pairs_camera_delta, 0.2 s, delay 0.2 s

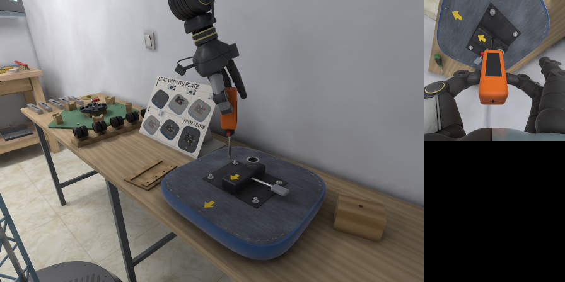R 50 -92 698, 35 85 39, 15 -46 87, 35, tips 0 -33 158, 30 95 176, 0 25 160, -30 96 176. Base. Camera 1288, -2 -91 -43

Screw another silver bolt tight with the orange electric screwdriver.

position x=-52 y=+27 z=+21 rotation rx=-0.5 ry=+0.9 rz=+0.6 grip=-15 thumb thumb_x=+0 thumb_y=+19 thumb_z=-8 index index_x=+0 index_y=+1 index_z=+0 middle middle_x=+0 middle_y=-30 middle_z=-16 ring ring_x=+0 ring_y=+0 ring_z=+0 | base forward=+0 left=+0 turn_left=+0.0
